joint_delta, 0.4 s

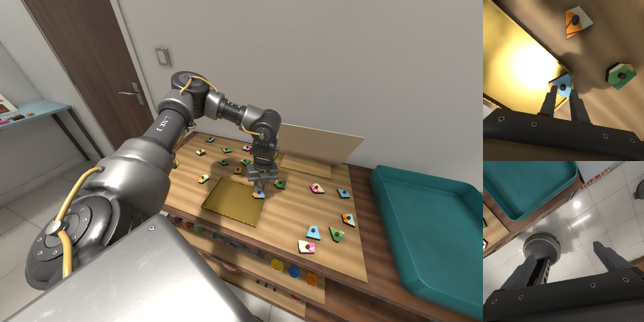R joints -17 138 27 111 -72 43 137, 421 -426 321, 0 0 -100, 0 -100 0, 110. L joints 106 38 -117 110 -70 7 28, 496 282 59, 0 0 -100, 74 -67 0, 24. Torso joints 661. Base. Head 41 39. Camera 115 56 568, 59 50 -64, 65 -76 0

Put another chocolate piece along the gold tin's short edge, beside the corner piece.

R500499500501500499501500 L501387514430507538405500 B500500500
